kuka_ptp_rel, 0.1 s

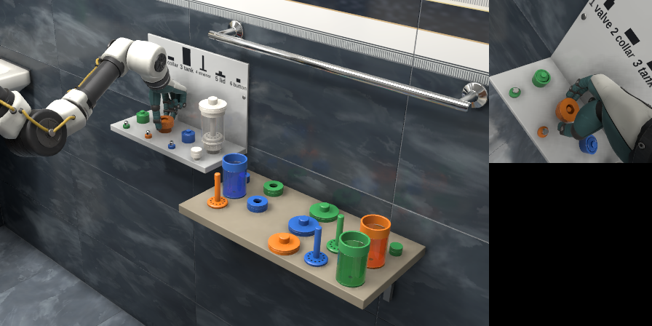R joints 29 19 85 25 -76 -10, 580 -343 91, 0 0 -100, 99 15 0, 51, tips 15 14 124, 24 80 126, 6 80 126, -10 40 65, -21 39 59. Torso joints 357. Base. Camera -695 -1192 760, 80 39 -46, 44 -90 2

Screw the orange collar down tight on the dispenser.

PTP_REL {A1 3.20, A2 1.27, A3 -4.98, A4 6.94, A5 -3.05, A6 -12.15}
